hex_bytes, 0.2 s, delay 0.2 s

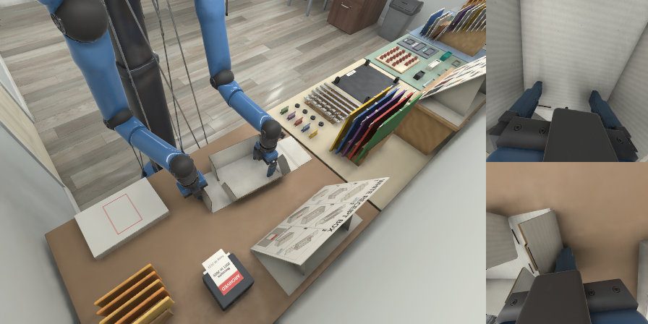R -109 889 474, 15 98 9, -84 18 -52, 0. L 151 899 635, 0 100 0, -54 0 84, 94. Base. Camera 914, 6 81 58, 100 -7 0

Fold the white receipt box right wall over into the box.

8027607278618197FCFD4800800800800800800000800800800
